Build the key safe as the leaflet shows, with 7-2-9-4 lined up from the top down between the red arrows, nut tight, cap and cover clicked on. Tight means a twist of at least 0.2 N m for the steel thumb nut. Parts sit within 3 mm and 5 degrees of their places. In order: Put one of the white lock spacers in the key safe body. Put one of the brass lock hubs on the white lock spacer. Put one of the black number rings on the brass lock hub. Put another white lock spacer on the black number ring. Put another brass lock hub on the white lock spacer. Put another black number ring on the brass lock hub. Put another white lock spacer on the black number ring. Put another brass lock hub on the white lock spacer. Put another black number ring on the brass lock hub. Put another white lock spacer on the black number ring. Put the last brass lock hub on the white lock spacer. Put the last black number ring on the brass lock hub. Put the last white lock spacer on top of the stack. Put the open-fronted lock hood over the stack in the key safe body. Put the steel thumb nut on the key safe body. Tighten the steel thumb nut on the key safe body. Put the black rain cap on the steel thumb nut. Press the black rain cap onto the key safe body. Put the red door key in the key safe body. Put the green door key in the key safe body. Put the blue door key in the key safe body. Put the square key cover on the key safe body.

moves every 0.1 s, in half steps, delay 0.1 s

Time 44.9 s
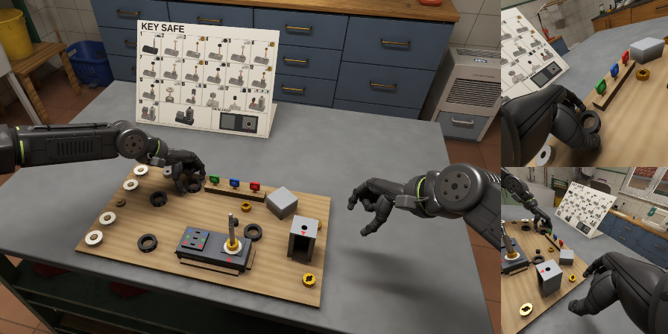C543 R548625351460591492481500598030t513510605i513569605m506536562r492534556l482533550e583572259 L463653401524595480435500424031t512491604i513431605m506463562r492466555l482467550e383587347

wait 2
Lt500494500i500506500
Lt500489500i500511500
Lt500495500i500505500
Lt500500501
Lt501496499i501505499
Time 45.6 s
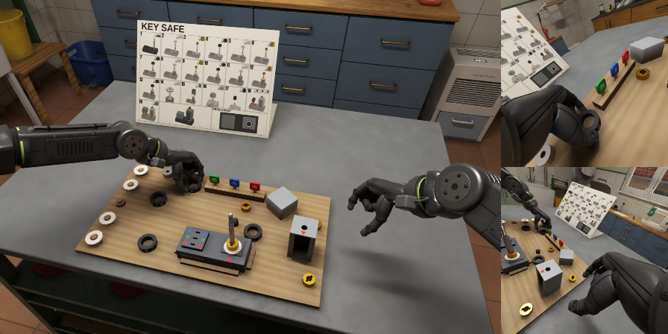C543 R548625351460591492481500598030t513510605i513569605m506536562r492534556l482533550e583572259 L463654401524595480435500424023t512485604i512437605m506463562r492466555l482467550e383587347

Lt501490498i501511498m500500498r500500498l501500499
Lt501484497i502515497m500500497l501500498
Lr500500497
L500496498i502515497m500500497l501500498
L498492498m500500497r500500498l500500498
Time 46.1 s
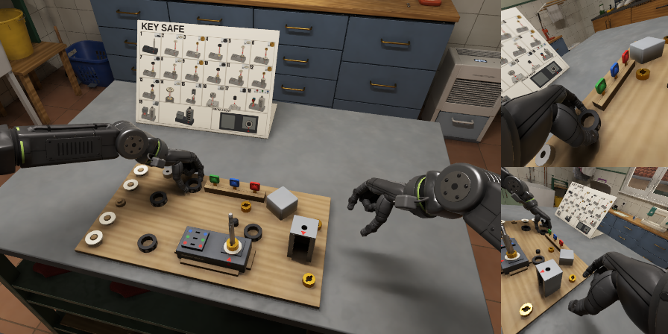C543 R548625351460591492481500598030t513510605i513569605m506536562r492534556l482533550e583572259 L463654401524595480435500424021t513484604i513438605m506463560r492466553l483467548e383587347

L499480494500498500500r500500498
L501462490500496500500t501485497m500500497r500500498l500500498
L508442477500486500500e492444501
L518422458500476500500m500500498r500500498l500499498e492412497
L530412433498462502500m500500498r500500498e493406495
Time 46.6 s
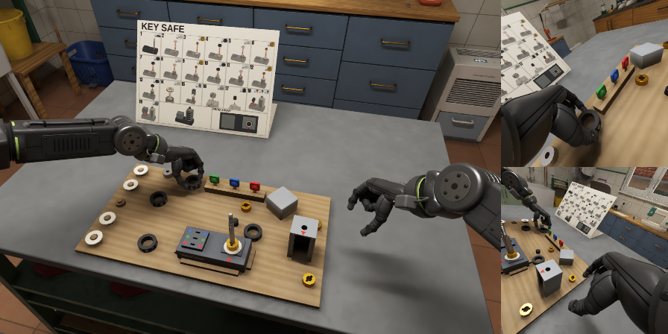C543 R548625351460591492481500598030t513510605i513569605m506536562r492534556l482533550e583571259 L464647399524595481438500421021t512484604i513438605m506463555r492466550l482467545e381579346

L543412409498448502500
L552416394498438500500
L557420388502430498500t502485497m500499499r500499499l500499499
L559422386502428498500
L559424384502426498500e590448511
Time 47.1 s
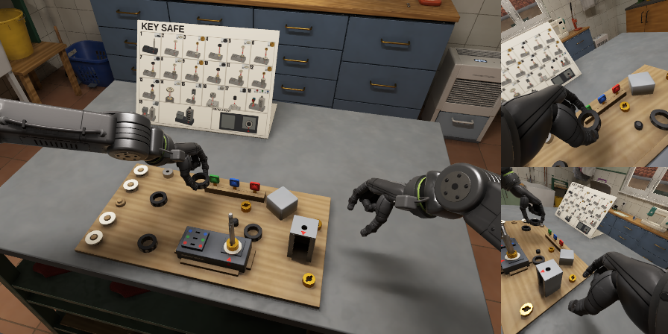C543 R548625351460591492481500598030t513510605i513569605m506536562r492534556l482533550e583571259 L473630380529595491474499403021t513484604i513438605m506463553r492466548l482466544e384566346

L559430384500428500500e621420502
L559438384500430500500r500499499e647392483
L552454392500436502500e651392467
L543472409500446502500e637412460
L530490435498460502500e605442464
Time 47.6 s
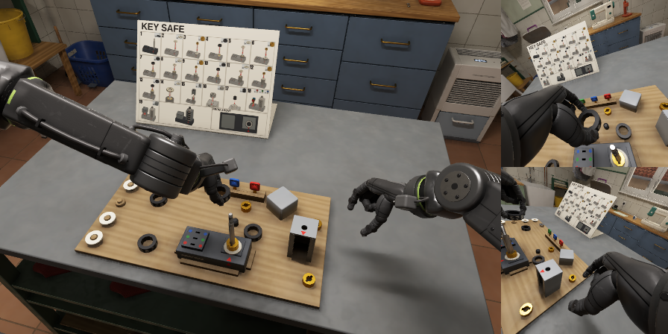C543 R548625351460591492481500598030t513510605i513569605m506536562r492534556l482533550e583571259 L485617359532595506519500402022t513484604i513438605m506462553r492465547l482465543e405550345

L516500460498476502500e569464471
L506504479498488502500e540478480
Le525482484
hold
hold
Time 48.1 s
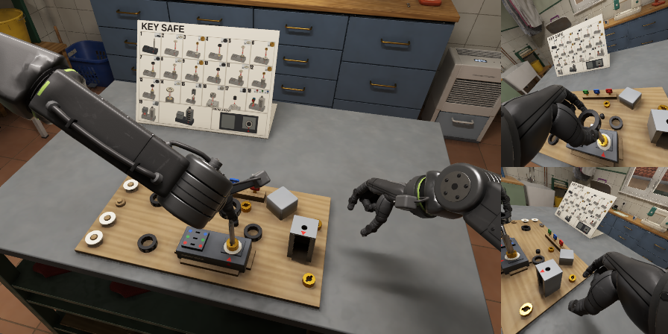C543 R548625351460591492481500598030t513510605i513569605m506536562r492534556l482533550e583571259 L489617351529595512537500407022t513484604i513438605m506462553r492465547l482465543e420540338

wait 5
L496500498
hold
hold
L498506498500498500500e510496495
L498516498500498502500e519492490
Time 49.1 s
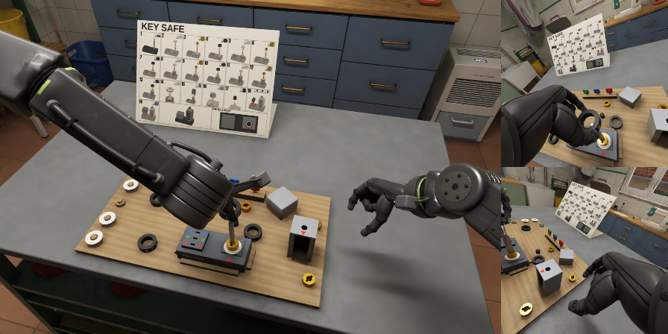C543 R548625351460591492481500598030t513510605i513569605m506536562r492534556l482533550e583571259 L489617351529595511537500407022t513484604i513438605m506462553r492465547l482465543e420540338

L498536498500496502500e531496489
L498554500e536512496
L498570500500498502500
L496580500
L496582498
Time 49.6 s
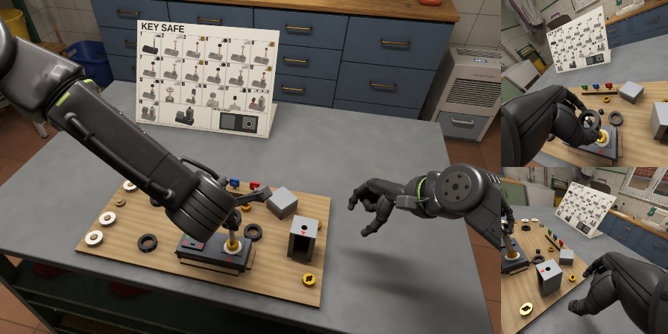C543 R548625351460591492481500598030t513510605i513569605m506536562r492534556l482533550e583571259 L489627351527596512539500408022t513484604i513438605m506462553r492465547l482465543e427543338

L498576496e524560522
L498560496e516558521
L498546498e502552522
L496532498
L498524498
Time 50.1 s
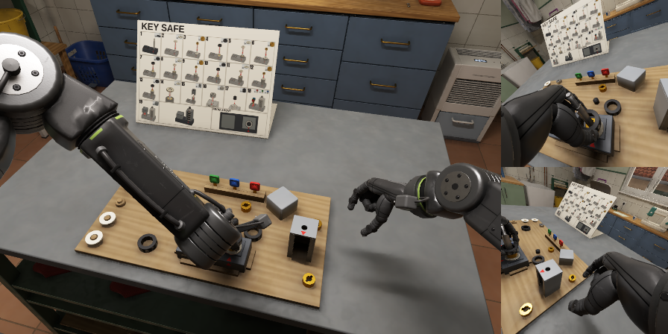C543 R548625351460591492481500598030t513510605i513569605m506536562r492534556l482533550e583571259 L489641351526596512539500408022t513484604i513438605m506462553r492465547l482465543e430554342

L498516498
L498512498
hold
hold
hold
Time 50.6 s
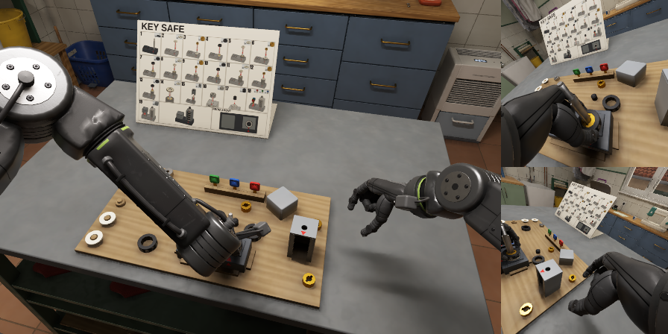C543 R548625351460591492481500598030t513510605i513569605m506536562r492534556l482533550e583571259 L489644351527596512539500408022t513484604i513438605m506462553r492465547l482465543e431556342

hold
Lt500492499i500508499
Lt499500500i500501500
Lt500501500i500499500
Lt500502500i500499500
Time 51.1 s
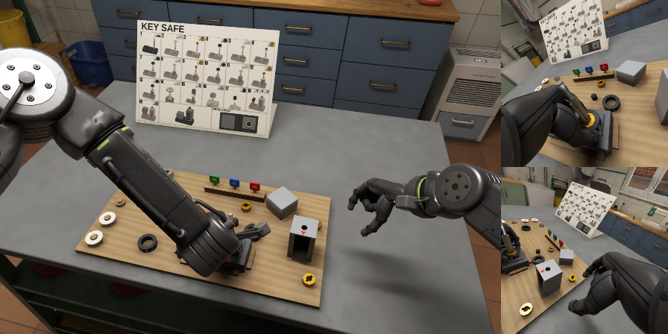C543 R548625351460591492481500598030t513510605i513569605m506536562r492534556l482533550e583571259 L489644351527596512539500408024t513486604i513437605m506462553r492465547l482465543e431556342

Lt500502500i500498500
Lt500503500i500497500
Lt500503500i500496500
Lm500501503r500500501l500500501
Li500498500m500501506r500501505l500502505
Lm500502506l500501504
L498498498i500499500m500500505r500501503l500501502
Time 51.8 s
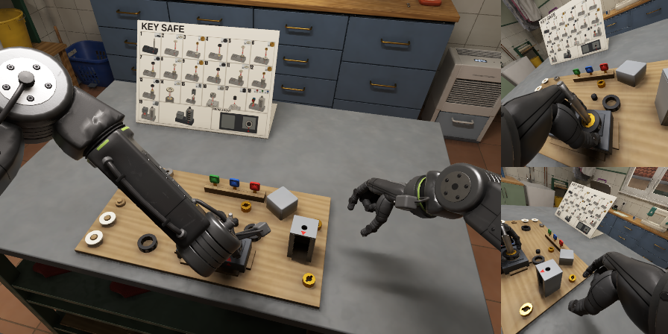C543 R548625351460591492481500598030t513510605i513569605m506536562r492534556l482533550e583571259 L489644351527596512539500408029t513490604i513432605m506463557r492465550l482466546e431556342

Lm500500504r500500502l501501502
L498492498l501501502
L498482498r500500502l501500503
L498462498l500500501
L498438498r500500502l500500501e485454487
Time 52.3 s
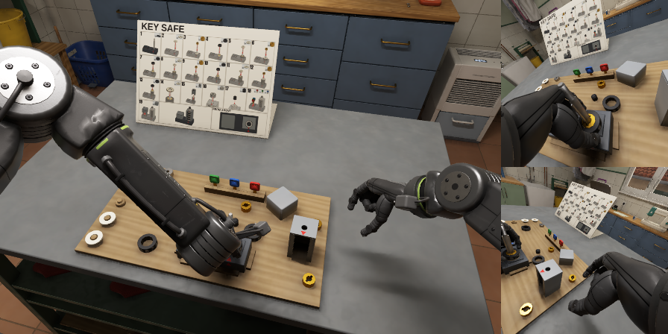C543 R548625351460591492481500598030t513510605i513569605m506536562r492534556l482533550e583571259 L489642351527596512539500408030t513490604i513432605m506464562r492466554l482467549e430555342

L492414501500502500500e479422474
L486398501500506500500e465410467
L469404509500516498500r500501501
L441428518500530496500e385456499
L412466529501546494500e345492515
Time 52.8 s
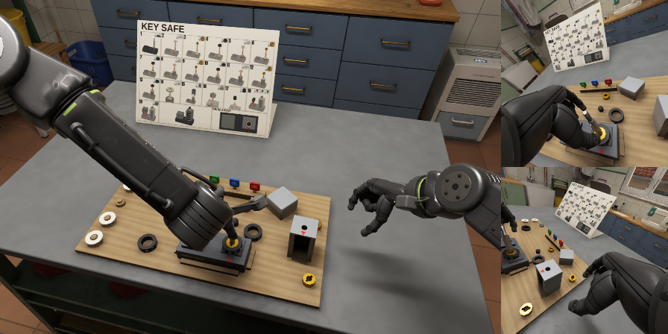C543 R548625351460591492481500598030t513510605i513569605m506536562r492534556l482533550e583571259 L486625352528595510534500406030t513490604i513432605m506464562r492466555l482467550e419540338

L389506537501560492500e302542526
L375536540499570492500e269592519
L369550541499574490500e254624492
L365556541499574490500e264630455
L365556539499574490500e300614425
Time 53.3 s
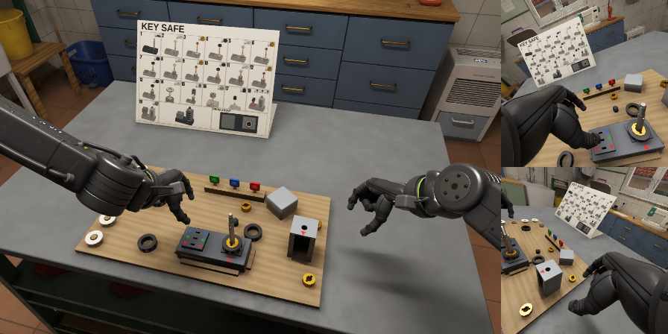C543 R548625351460591492481500598030t513510605i513569605m506536562r492534556l482533550e583571259 L464628360535594495489499401030t513490604i513432605m506464562r492467556l482467550e373556339

L373554537499568492500e349584418
L391544535499560492500e401550431
L409536533499550492500e443526453
L419532532499546494500e463528468
L419534534499546494500e467552473
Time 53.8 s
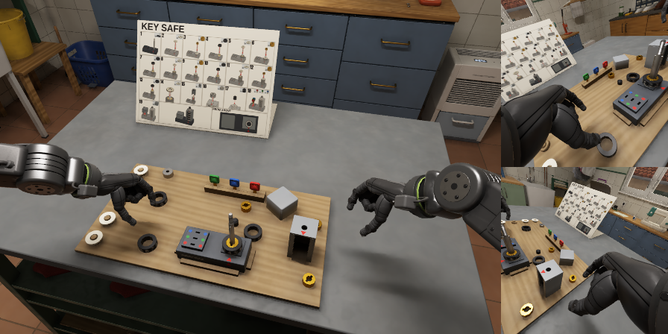C543 R548625351460591492481500598030t513510605i513569605m506536562r492534556l482533550e583571259 L440638366533591477446499416030t513490604i513432605m506464562r492467556l482467550e350568325

L415536533497550494500
L412534529495552494500
L416532526495552492500
L432526521497544494500
L453518515499530494500
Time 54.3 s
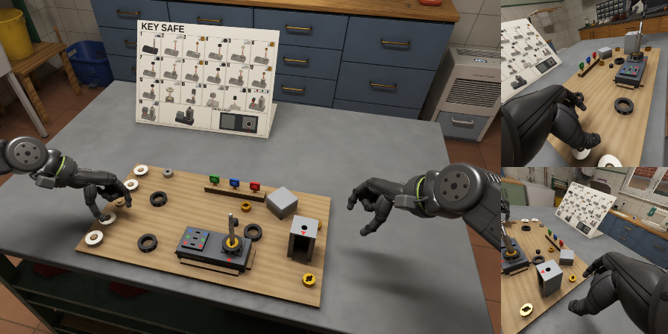C543 R548625351460591492481500598030t513510605i513569605m506536562r492534556l482533550e583572259 L422646373526590464421499439030t513490604i513432605m506464562r492467556l482467550e347580323

L475510507500518498500
L488504501
hold
hold
hold
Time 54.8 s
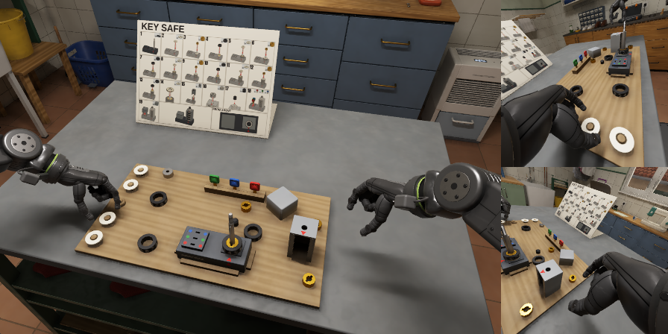C543 R548625351460591492481500598030t513510605i513569605m506536562r492534556l482533550e583572259 L417648374524589461414500448030t513490604i513432605m506464562r492467556l482467550e347582324

hold
hold
hold
L502498498
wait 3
L500504498
L502512498
L502522498
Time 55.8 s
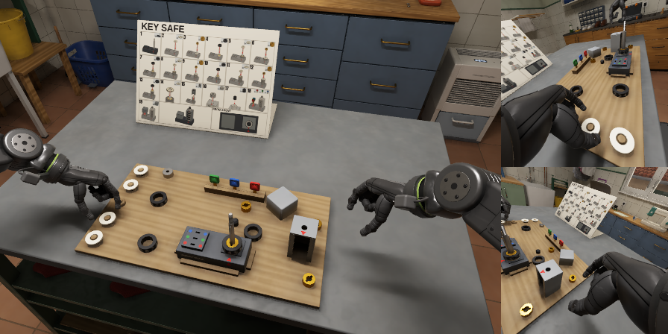C543 R548625351460591492481500598030t513510605i513569605m506536562r492534556l482533550e583572259 L417648374524589461414500448030t513490604i513432605m506464562r492467556l482467550e348582324

L502528498
L502526498
L502520498
hold
L500504498
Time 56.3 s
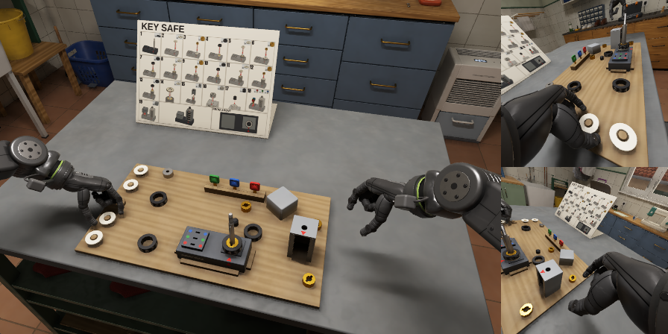C543 R548625351460591492481500598030t513510605i513569605m506536562r492534556l482533550e583572259 L418653374524589461414500448030t513490604i513432605m506464562r492467556l482467550e349584325

hold
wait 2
L498500498t500494500i500506500
L496500498t500489500i500511500
Lt500496500i500503500
L498498498t500491499i500508499m500500498r500500498l500499499
